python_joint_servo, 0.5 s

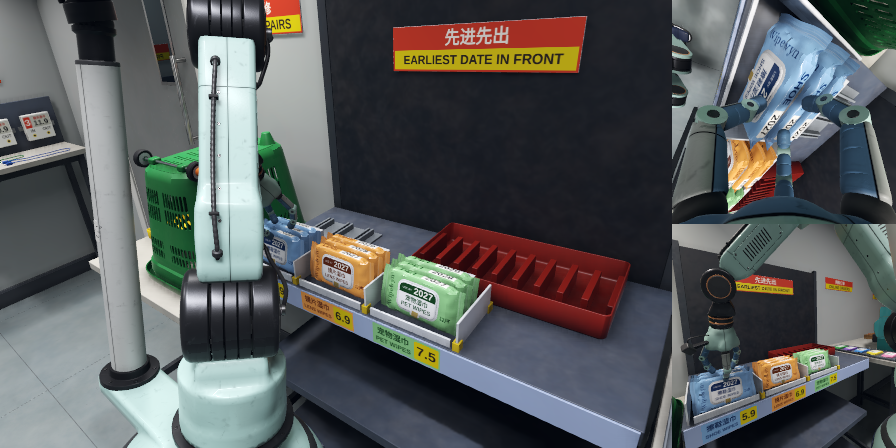R joints -53 15 113 -39 40 79, 334 344 102, 34 1 -94, 94 2 34, 46, tips 0 -31 147, 27 16 146, -27 15 147. Torso joints 173. Base. Camera -287 -429 556, 66 62 -43, 65 -75 -8
arm.servo_j([-0.921, 0.257, 1.965, -0.680, 0.690, 1.380])
arm.gripper.move(0.046)
arm.move_thumb(0.000, -0.031, 0.147)
arm.move_index(0.027, 0.016, 0.146)
arm.move_middle(-0.027, 0.015, 0.147)
torso.move(0.173)
base.move(0.000, 0.000, 0.000)

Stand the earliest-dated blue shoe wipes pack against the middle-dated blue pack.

arm.servo_j([-0.918, 0.260, 1.960, -0.698, 0.692, 1.390])
arm.move_index(0.027, 0.015, 0.147)
arm.move_middle(-0.028, 0.016, 0.146)
